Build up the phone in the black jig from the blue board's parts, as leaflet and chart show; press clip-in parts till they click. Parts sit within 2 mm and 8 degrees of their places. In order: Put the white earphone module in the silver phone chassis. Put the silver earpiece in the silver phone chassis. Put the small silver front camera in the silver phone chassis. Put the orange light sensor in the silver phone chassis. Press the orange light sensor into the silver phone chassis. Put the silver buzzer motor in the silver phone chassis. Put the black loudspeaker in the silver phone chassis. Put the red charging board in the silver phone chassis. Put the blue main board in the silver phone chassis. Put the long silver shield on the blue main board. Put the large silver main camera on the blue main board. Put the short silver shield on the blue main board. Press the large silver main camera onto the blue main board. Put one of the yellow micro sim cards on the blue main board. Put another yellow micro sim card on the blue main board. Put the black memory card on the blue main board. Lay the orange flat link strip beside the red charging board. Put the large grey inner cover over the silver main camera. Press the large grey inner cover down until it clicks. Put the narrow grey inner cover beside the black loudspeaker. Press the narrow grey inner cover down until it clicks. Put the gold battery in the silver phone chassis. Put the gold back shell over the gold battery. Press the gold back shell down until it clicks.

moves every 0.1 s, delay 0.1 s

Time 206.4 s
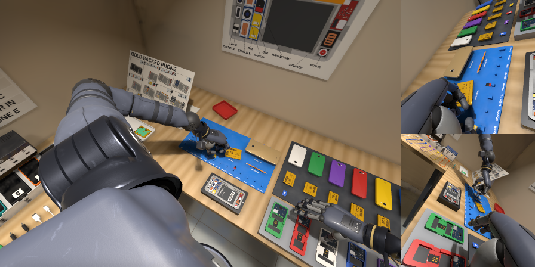C551 R591656282481597518430474566096t515488623i521606624m504606625r487607622l472604602e589617188 L519665356504599488401502483006t517468607i518438608m506457574r490460566l479461559e427576343 E551551

L500503507500519500500
L501502507500519500500
L501503507500519499500
L501503506500519499500
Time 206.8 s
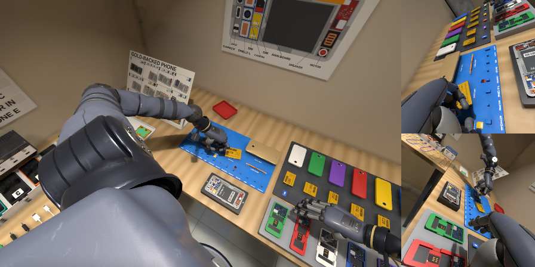C551 R591656282481597518430474566096t515488623i521606624m504606625r487607622l472604602e590617188 L519667359500599488401502511006t517468607i518438608m506457574r490460566l479461559e431581344 E551551

L500504505500519500500
L500505505500519501500
L500506504500518501500
L500507502500514500500
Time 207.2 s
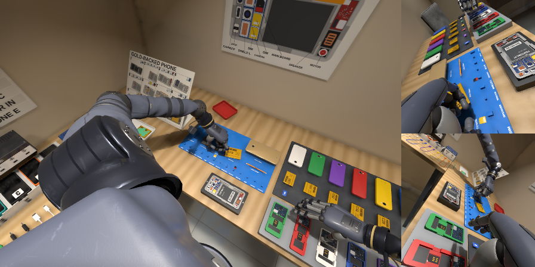C551 R591656282481597518430474566096t515488623i521606624m504606625r487607622l472604602e590617188 L519669362497599488408502538006t517468607i518438608m506457574r490460566l479461559e437587344 E551551

L500509501500509500500
L500506500
L500502500
hold
